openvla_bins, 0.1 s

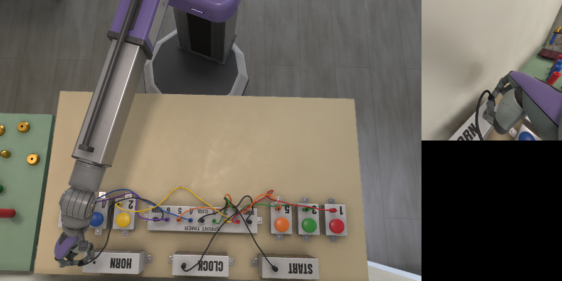R -353 339 890, 32 68 66, -92 39 3, 0, tips 19 36 105, 19 58 103, 7 33 70, -8 29 64, -17 31 56. Base. Camera 1120, 0 -23 -97

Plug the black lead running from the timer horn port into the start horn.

129 132 132 128 128 128 1 128 128 128 128 128 128 128 128 128 128 128 128 128 128 128 128 128 128
